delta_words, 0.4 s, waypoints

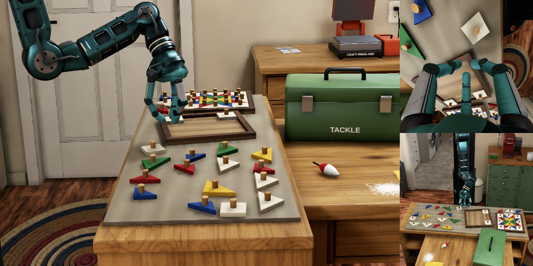R -88 424 1572, 1 100 0, -66 0 75, 22, tips 0 -19 152, 17 10 152, -17 10 152. Base. Camera 1407, -1 29 96, 100 3 0

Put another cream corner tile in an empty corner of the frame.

R left 40 down 7 near 55 cw 9t500500500i500500500m500500500 B500500500
